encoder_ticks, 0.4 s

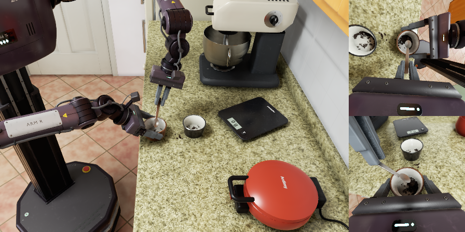R joints 51 10 -93 87 -12 -34 -114, 453 226 35, 43 66 -62, 84 -54 0, 83. L joints 98 69 -113 105 -67 17 -100, 424 283 101, -8 -33 -94, -71 -65 29, 11. Torso joints 830. Camera 962 -299 762, -46 57 -68, 77 64 2
2630,2162,995,3040,1913,1665,746,83,3165,2838,765,3246,1288,2241,914,11,830

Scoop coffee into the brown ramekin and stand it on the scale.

2629,2162,994,3040,1915,1665,744,70,3175,2768,755,3195,1237,2281,956,0,830
